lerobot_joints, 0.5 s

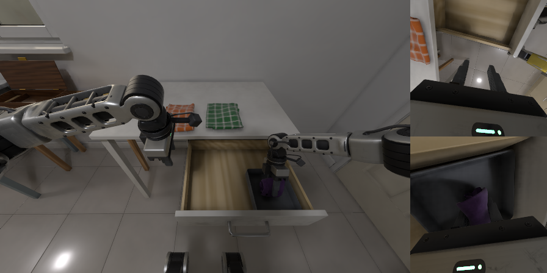R joints 74 39 -116 73 -75 78 -61, 368 -277 34, -50 0 -87, -87 0 50, 36. L joints 77 37 -76 124 75 -100 -7, 373 105 263, 17 0 -99, -99 0 -17, 43. Torso joints 372. Base. Head 0 45. Camera 121 0 590, 71 0 -71, 0 -100 0
{"right_j1.pos": 73.8, "right_j2.pos": 39.4, "right_j3.pos": -115.6, "right_j4.pos": 72.5, "right_j5.pos": -74.5, "right_j6.pos": 77.7, "right_j7.pos": -60.9, "right_grip.pos": 32, "left_j1.pos": 76.6, "left_j2.pos": 37.0, "left_j3.pos": -75.6, "left_j4.pos": 124.0, "left_j5.pos": 74.5, "left_j6.pos": -100.1, "left_j7.pos": -6.6, "left_grip.pos": 39, "t1.pos": 372.3, "forward.pos": 0.0, "left.pos": 0.0, "turn_left.pos": 0.0, "pan.pos": 0.0, "tilt.pos": 44.9}

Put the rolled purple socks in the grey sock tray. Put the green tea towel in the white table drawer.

{"right_j1.pos": 80.5, "right_j2.pos": 42.6, "right_j3.pos": -116.2, "right_j4.pos": 79.1, "right_j5.pos": -75.8, "right_j6.pos": 77.0, "right_j7.pos": -57.7, "right_grip.pos": 49, "left_j1.pos": 76.3, "left_j2.pos": 37.0, "left_j3.pos": -75.7, "left_j4.pos": 124.1, "left_j5.pos": 74.3, "left_j6.pos": -99.9, "left_j7.pos": -6.6, "left_grip.pos": 39, "t1.pos": 374.2, "forward.pos": 0.1, "left.pos": -0.1, "turn_left.pos": 0.0, "pan.pos": 0.1, "tilt.pos": 44.8}
